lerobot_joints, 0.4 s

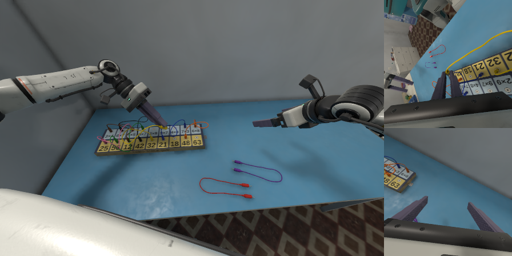R joints 80 56 -81 109 -119 58 -158, 594 -201 227, 61 23 -76, 54 -82 18, 128. L joints 84 61 -92 84 -49 75 12, 471 227 202, -11 -68 -73, 1 73 -68, 12. Torso joints 371. Base. Head 14 48. Camera 146 19 588, 65 16 -74, 24 -97 0
{"right_j1.pos": 79.9, "right_j2.pos": 55.9, "right_j3.pos": -81.4, "right_j4.pos": 108.7, "right_j5.pos": -118.8, "right_j6.pos": 57.9, "right_j7.pos": -158.2, "right_grip.pos": 100, "left_j1.pos": 84.3, "left_j2.pos": 60.7, "left_j3.pos": -91.8, "left_j4.pos": 83.9, "left_j5.pos": -48.6, "left_j6.pos": 75.2, "left_j7.pos": 11.6, "left_grip.pos": 9, "t1.pos": 371.3, "forward.pos": 0.0, "left.pos": 0.0, "turn_left.pos": 0.0, "pan.pos": 14.1, "tilt.pos": 48.1}

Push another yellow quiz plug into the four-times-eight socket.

{"right_j1.pos": 79.9, "right_j2.pos": 55.9, "right_j3.pos": -81.5, "right_j4.pos": 108.6, "right_j5.pos": -118.8, "right_j6.pos": 57.8, "right_j7.pos": -158.3, "right_grip.pos": 100, "left_j1.pos": 91.5, "left_j2.pos": 55.5, "left_j3.pos": -97.9, "left_j4.pos": 76.2, "left_j5.pos": -48.7, "left_j6.pos": 72.9, "left_j7.pos": 52.0, "left_grip.pos": 0, "t1.pos": 371.5, "forward.pos": -0.1, "left.pos": 0.0, "turn_left.pos": 0.0, "pan.pos": 14.1, "tilt.pos": 48.1}
